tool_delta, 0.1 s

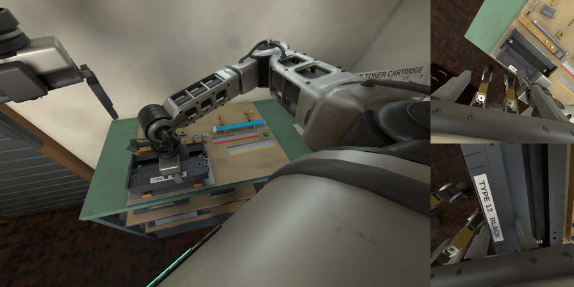R -116 410 215, 1 100 0, -22 0 98, 46. L -251 181 188, 0 100 0, 79 0 61, 110. Base. Head -38 51. Camera 498, 0 78 63, 100 0 0

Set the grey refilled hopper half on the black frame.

R500499502500501500490 L500500500 B500500500
